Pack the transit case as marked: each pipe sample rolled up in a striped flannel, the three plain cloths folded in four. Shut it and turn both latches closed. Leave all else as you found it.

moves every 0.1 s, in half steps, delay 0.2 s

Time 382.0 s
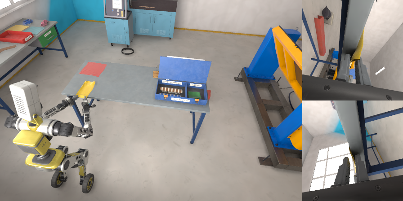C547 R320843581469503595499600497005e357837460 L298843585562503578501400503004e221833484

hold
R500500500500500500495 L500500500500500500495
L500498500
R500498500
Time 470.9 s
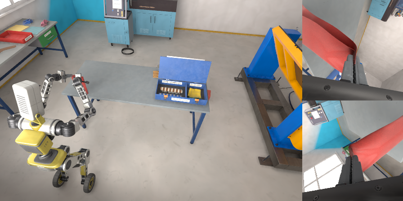C547 R325764579475543587492588454002e366795495 L304765585554543572508412546002e240796515

R495444475494502500500 L495444475496500502500
R495442472496502499500e505444510 L495444472496498502500
R493444471496502499500e510440506 L496444471496498502500e489446509
R496446468494502500500e507442504 L496446468496498502500e485446508
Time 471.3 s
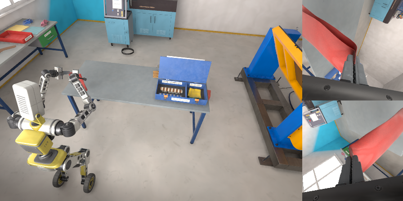C547 R324751574476546585491586451002e366784498 L302752580553546571510414549002e242786517

R495450469e510444501 L492452472496498502500e490452505
R497470482497500500500e511464496 L497470482e495466503
R500490494498500499500
hold
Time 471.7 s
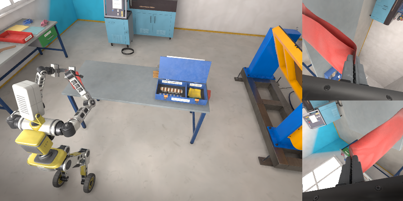C547 R323740567477549584490585448002e368773498 L301741573551549571510415552002e239775519

hold
hold
hold
hold
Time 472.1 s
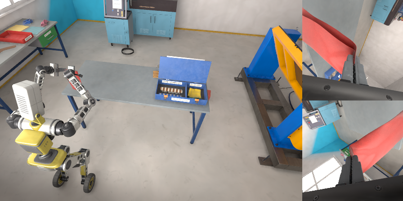C547 R323739567477549584491585448002e368772498 L301741573551549570510415552002e239775519

hold
hold
B501500498
B501500493
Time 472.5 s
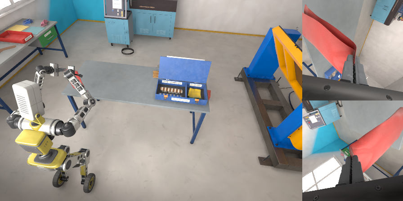C547 R323739567477549584491585448002e368772498 L301741573551549571510415552002e239775519

B502500487
B503500480
R503500500 B504500473
L502500501 B505500466
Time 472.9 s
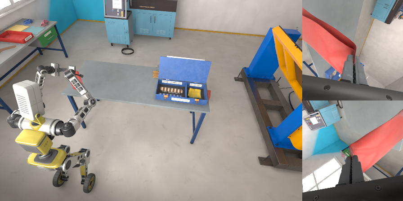C547 R327739567480549585489585448002e371772496 L306741573553549569511415552002e243775521

B506500459
B507500453
L501500498 B507499448
B508499443
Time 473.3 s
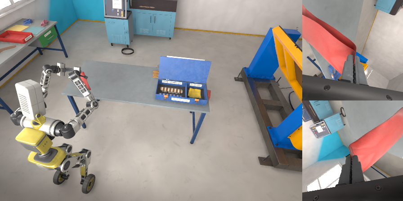C547 R344739564489549586483585450002e380772488 L323741573561549563517415550002e256775529

R503500500 B509499438
L502500501 B510500433
B510500429
R500500497500502500500 L501500498 B510499426
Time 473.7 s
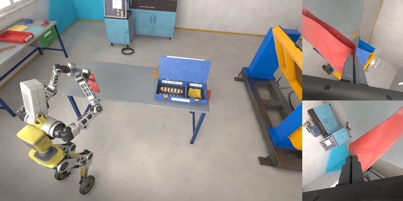C547 R370739555505549587475585454002e392772473 L351741568571549551526415546002e278775537

R500500497 B511499424
B511499421
L500500500 B511499419
B512499418
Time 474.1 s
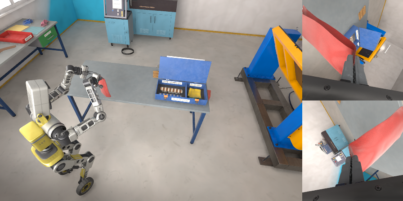C547 R399739537526549583464585461002e402772452 L384741554581549533536415539002e306775541

B512499418
B512499418
B512499418
B511500419
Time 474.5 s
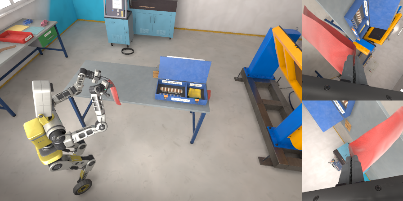C547 R426740511546549574456585471002e407772427 L416741531586549511545415529002e337775538

B511500422
B511499424
B510499427
L500500500 B510499431
